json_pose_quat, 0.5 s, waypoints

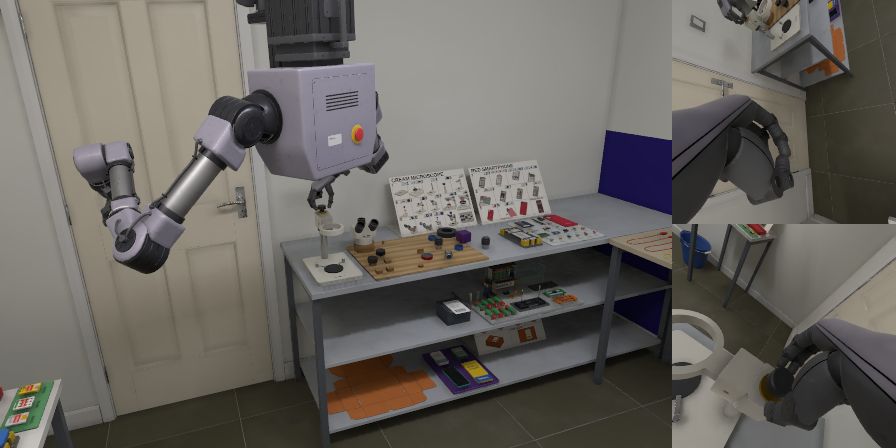R 475 -531 1035, 0 -2 -100, 52 85 -1, 43, tips 15 17 124, 23 75 125, 5 76 125, -11 40 66, -27 38 59. L 459 350 1212, 34 25 -90, -10 97 23, 0, tips 15 -40 108, 21 -51 109, 5 -44 68, -12 -41 61, -27 -38 55. Base. Camera -845 940 1639, 61 -72 -33, -77 -63 -5
{"right": {"position": [0.475, -0.531, 1.035], "rotation": [0.004, 0.270, 0.963, -0.008], "gripper": 0.043, "thumb": [0.015, 0.017, 0.124], "index": [0.023, 0.075, 0.125], "middle": [0.005, 0.076, 0.125], "ring": [-0.011, 0.040, 0.066], "little": [-0.027, 0.038, 0.059]}, "left": {"position": [0.459, 0.350, 1.212], "rotation": [0.180, -0.030, 0.975, 0.125], "gripper": 0.000, "thumb": [0.015, -0.040, 0.108], "index": [0.021, -0.051, 0.109], "middle": [0.005, -0.044, 0.068], "ring": [-0.012, -0.041, 0.061], "little": [-0.027, -0.038, 0.055]}, "base": [0.000, 0.000, 0.000]}

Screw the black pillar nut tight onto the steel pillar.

{"right": {"position": [0.474, -0.528, 1.036], "rotation": [-0.003, 0.067, 0.998, 0.002], "thumb": [0.015, 0.018, 0.124], "index": [0.024, 0.075, 0.125]}, "left": {"rotation": [0.180, -0.030, 0.975, 0.124], "thumb": [0.016, -0.042, 0.107], "index": [0.021, -0.049, 0.108], "middle": [0.005, -0.044, 0.069], "ring": [-0.011, -0.041, 0.061]}}
